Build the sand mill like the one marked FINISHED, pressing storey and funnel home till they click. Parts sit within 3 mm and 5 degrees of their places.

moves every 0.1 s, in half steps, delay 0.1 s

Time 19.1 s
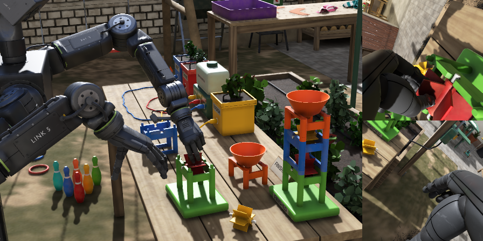C521 R476629501500600500598500518081t513490603i518589604m503590605r489590602l476588586e394617465 L507669606532595507481500598000t513468604i520455606m505456605r491464547l482465542e452588677

Lt500501500i500498500m500498500
L498500501t500504500i500494500m500494500r500500501l500500501
Lt500511500i500489500m500489500r500501504l500501503
Lt500512500i500488500m500487500r500501503
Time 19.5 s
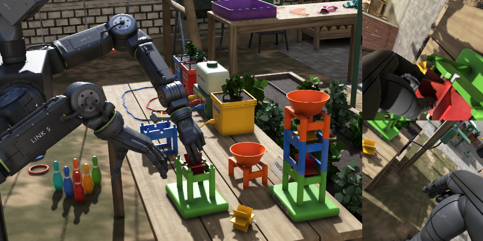C521 R476629501500600500598500518081t513490603i518589604m503590605r489590602l476588586e394617465 L507669606532595507481499598011t513473604i520449606m505450605r491464548l481465544e452588677

Lt500508500r500502505l500501503
Lr500500503
Lt500503501i500497500r500499503l501502503
L497498502i499497500r500500502
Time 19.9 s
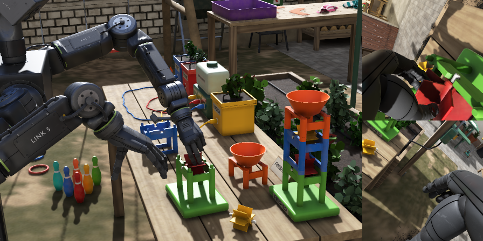C521 R476629501500600500598500518081t513490603i518589604m503590605r489590602l476588586e394617465 L507669605532595507481500598025t513479604i520442605m505440605r491465553l481467547e452588677

L491478501t500503501l501501502
L486454505t500504501i500497500
L476434531497498502500t500501500i500499500r500500501l500500501
L467426564496496505500i500501500
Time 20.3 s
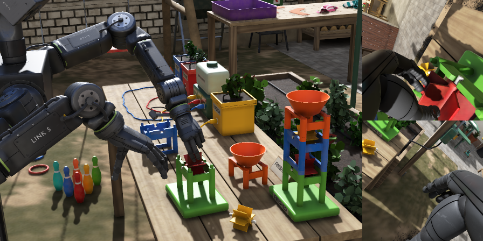C521 R476629501500600500598500518081t513490603i518589604m503590605r489590602l476588586e394617465 L506663607532595506481500598030t513482605i520439605m505440605r491466554l482468549e450585680

L459436599497496509500i500501500
L458448619496494512500t500499500r500501501l500499501
L459458631496494512500e412520602
L460462635497494514500e407522594
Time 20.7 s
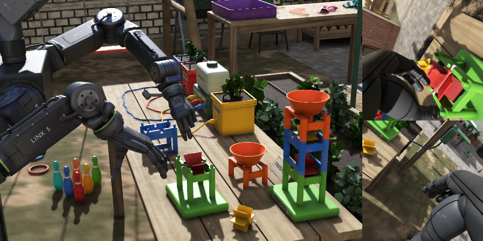C521 R476629501500600500598500518081t513490603i518589604m503590605r489590602l476588586e394617465 L499653625526596505477501597029t513481605i520440605m505440605r491466556l482467550e437586697

L460462635497494514500e403522584
L458462636497494514500e404520572
L458462636496492515500
L458462636496492515500
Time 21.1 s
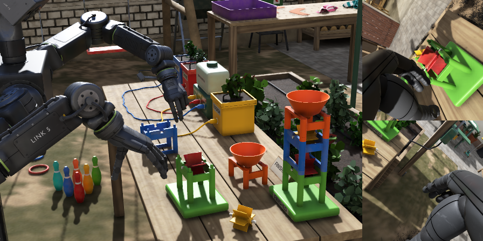C521 R476629501500600500598500518081t513490603i518589604m503590605r489590602l476588586e394617465 L492647647519598504474501596028t513481605i520440605m505440605r491467556l482467550e421590710

L460462635497492514500
L461462637497494514500e423518533
L459464638497494514500e431516526
L458462636496494512500e439514520
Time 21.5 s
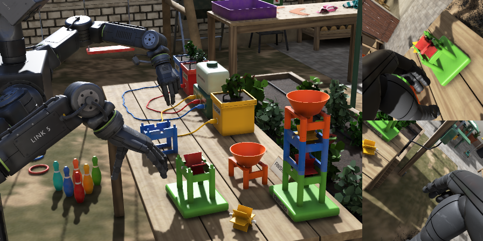C521 R476629501500600500598500518081t513490603i518589604m503590605r489590602l476588586e394617465 L486641670511599503470501595028t513481605i520440605m505440605r491467556l482467550e407594717

L458462636496492512500e445512516
L460466635497492514500
L462488628497494514500
L465516614498494511500
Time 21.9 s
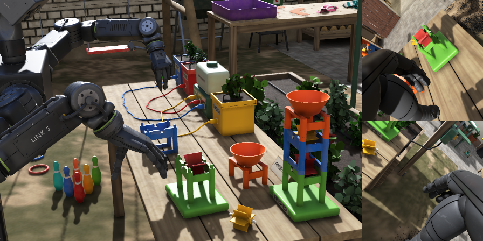C521 R476629501500600500598500518081t513490603i518589604m503590605r489590602l476588586e394617465 L479636692504600501466501594028t513481605i520440605m505440605r491467556l482467550e398596719

L474550581498496508500
L486574546
L494578519
L496568505
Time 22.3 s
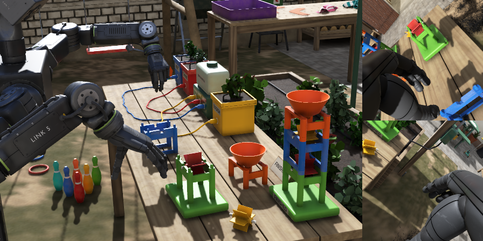C521 R476629501500600500598500518081t513490603i518589604m503590605r489590602l476588586e394617465 L476646702501600499464501593028t513481605i520440605m505440605r491467556l482467550e397600720

L497544502
L497520499
L497506499
hold
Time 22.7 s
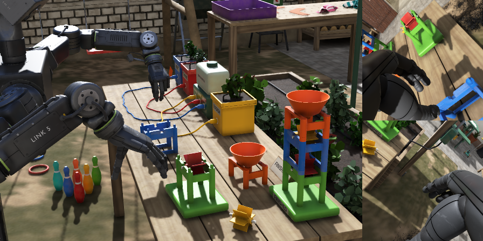C521 R476629501500600500598500518081t513490603i518589604m503590605r489590602l476588586e394617465 L476652702500600500464500593028t513481605i520440605m505440605r491467556l482467550e397601720

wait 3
L499498498
hold
hold
L499522498t500505500i500496500m500495500
L499548498t500511500i500490500m500490500e509502499
L497574499t500515500i500485500m500485500
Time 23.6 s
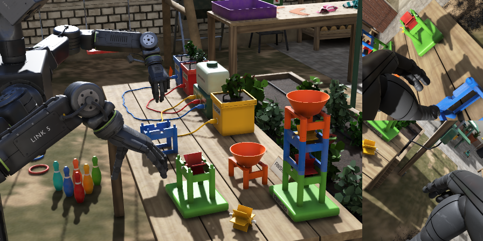C521 R476629501500600500598500518081t513490603i518589604m503590605r489590602l476588586e394617465 L476655702500600500464500593037t513485605i520436605m505435605r491467556l482467550e397602720

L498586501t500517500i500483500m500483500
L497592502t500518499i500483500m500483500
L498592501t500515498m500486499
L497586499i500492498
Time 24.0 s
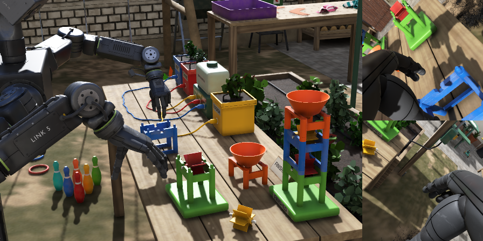C521 R476629501500600500598500518081t513490603i518589604m503590605r489590602l476588586e394617465 L476670702500600500464500593080t513507604i520414605m505415606r491467556l482467550e400605720

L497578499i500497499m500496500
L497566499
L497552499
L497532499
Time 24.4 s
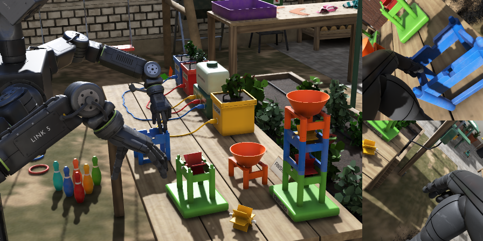C521 R476629501500600500598500518081t513490603i518589604m503590605r489590602l476588586e394617465 L476681702501600499464501593081t513511603i520412605m506410604r491467556l482467550e403608719

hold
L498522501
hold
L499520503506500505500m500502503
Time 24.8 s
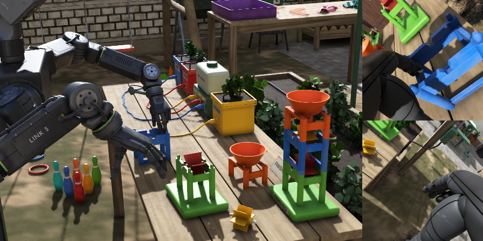C521 R475629501500600500598500518081t513490603i518589604m503590605r489590602l476588586e394617465 L476682702503600497464504593081t513511603i520412605m505408603r491467556l482467550e403609719

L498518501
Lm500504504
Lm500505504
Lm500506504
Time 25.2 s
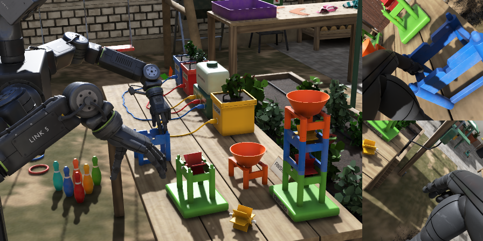C521 R475629501500600500598500518081t513490603i518589604m503590605r489590602l476588586e394617465 L476682702503600497464504593081t513511603i520412605m505406604r491467556l482467550e403609719

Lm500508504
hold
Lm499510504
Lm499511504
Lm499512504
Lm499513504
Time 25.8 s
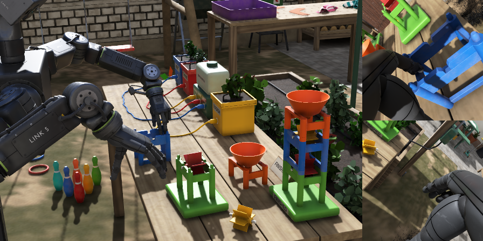C521 R475629501500600500598500518081t513490603i518589604m503590605r489590602l476588586e394617465 L476682702503600497464504593081t513511603i520412605m505405604r491467556l482467550e403609719

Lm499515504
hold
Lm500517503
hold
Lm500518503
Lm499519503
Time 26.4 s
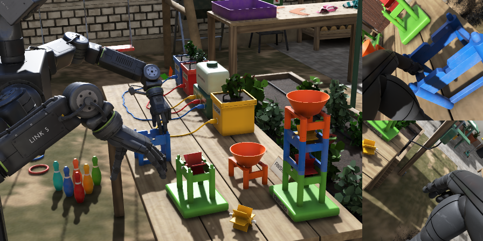C521 R476629500500600500598500518081t513490603i518589604m503590605r489590602l476588586e394617465 L476682701503600497464504593081t513511603i520412605m506406604r491467556l482467550e403609719

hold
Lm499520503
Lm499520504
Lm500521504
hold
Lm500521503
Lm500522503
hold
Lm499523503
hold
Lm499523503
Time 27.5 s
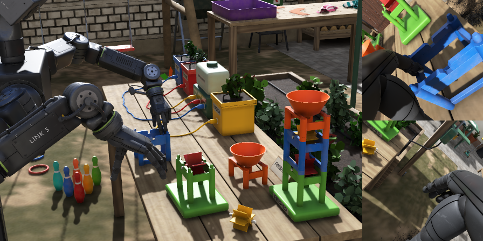C521 R476629500500600500598500518081t513490603i518589604m503590605r489590602l476588586e394617465 L476681701503600497464504593081t513511603i520412605m505408605r491467556l482467550e403609719

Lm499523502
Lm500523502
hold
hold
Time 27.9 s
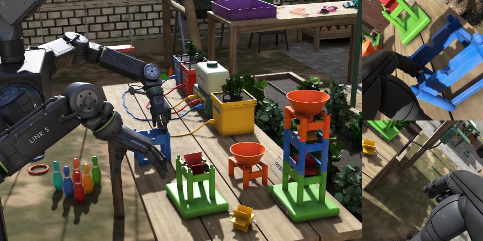C521 R476629500500600500598500518081t513490603i518589604m503590605r489590602l476588586e394617465 L476681701503600497464504593081t513511603i520412605m505411605r491467556l482467550e403609719

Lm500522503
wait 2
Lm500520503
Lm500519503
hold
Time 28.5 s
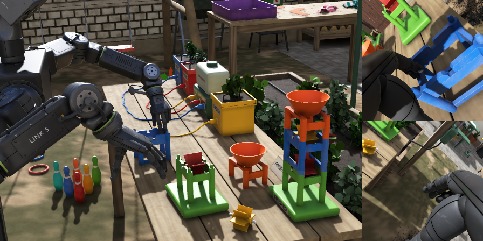C521 R475629500500600500598500518081t513490603i518589604m503590605r489590602l476588586e394617465 L476681701503600497464504593081t513511603i520412605m505413606r491467556l482467550e403609719

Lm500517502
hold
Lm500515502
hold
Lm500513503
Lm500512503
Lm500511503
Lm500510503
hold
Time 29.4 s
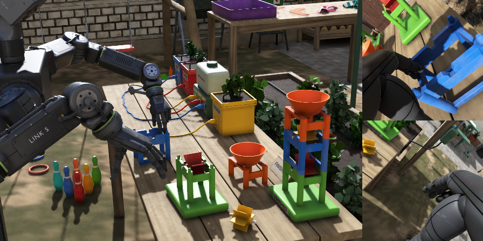C521 R475629501500600500598500518081t513490603i518589604m503590605r489590602l476588586e394617465 L476681701503600497464504593081t513511603i520412605m505414606r491467556l482467550e403609719

Lm500509503
Lm500508503
hold
Lm500507503
Lm500506503
hold
Lm500506502
L498522504m500505502
L498506504
L498484504m500505503
L499458503
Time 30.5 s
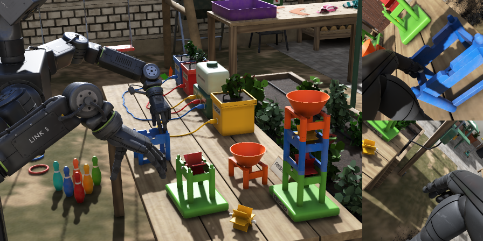C521 R476629501500600500598500518081t513490603i518589604m503590605r489590602l476588586e394617465 L476681702502600497464503593081t513511603i520412605m505412606r491467556l482467550e402608719

L499436498m500505501
L490432478504502502500m500497498
L479446456503504501500m500494497
L474468438500508500500
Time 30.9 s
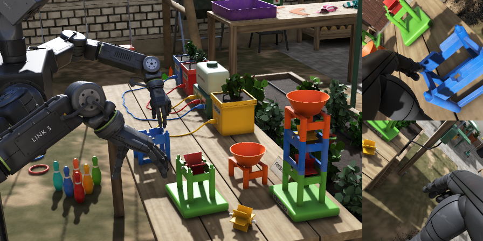C521 R476629501500600500598500518081t513490603i518589604m503590605r489590602l476588586e394617465 L475672700500600500464500593081t513511603i520412605m505415607r491467556l482467550e399606720

L473484429500508500500m500497499
L476494434498508501500
L478498447498506501500
L484500467
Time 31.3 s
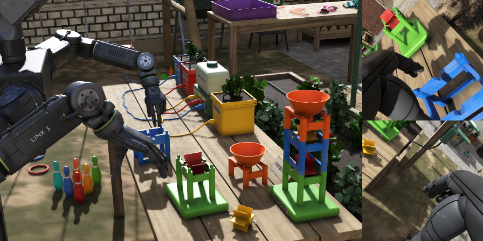C521 R476629501500600500598500518081t513490603i518589604m503590605r489590602l476588586e394617465 L471669689500600501468500595081t513511603i520412605m505411605r491467556l482467550e396606720

hold
hold
hold
hold
hold
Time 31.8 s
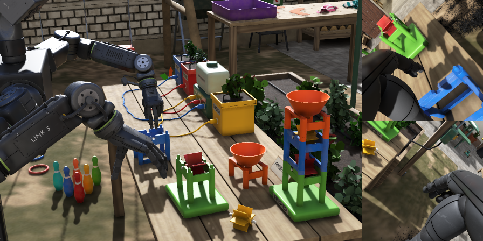C521 R476629501500600500598500518081t513490603i518589604m503590605r489590602l476588586e394617465 L470669686500600500470500595081t513511603i520412605m505411605r491467556l482467550e395606720

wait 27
L495520503502498499500
L496542508502496499500
L494560509500496500500
L496564508500496500500
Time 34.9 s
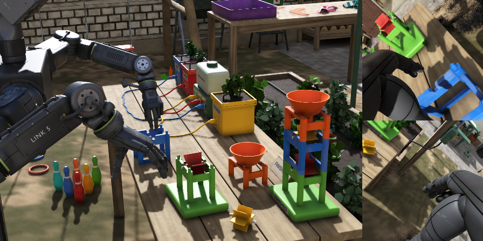C521 R476629501500600500598500518081t513490603i518589604m503590605r489590602l476588586e394617465 L470673687500600500468500595081t513511603i520412605m505411605r491467556l482467550e396607720

L495558503e514508500
L497548502e516504499
L497530499
hold
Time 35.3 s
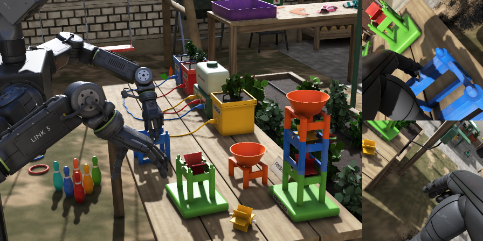C521 R476629501500600500598500518081t513490603i518589604m503590605r489590602l476588586e394617465 L469683688500600500467500594081t513511603i520411605m505411605r491467556l482467550e398608720

Li500499500
hold
L498500501
hold
hold
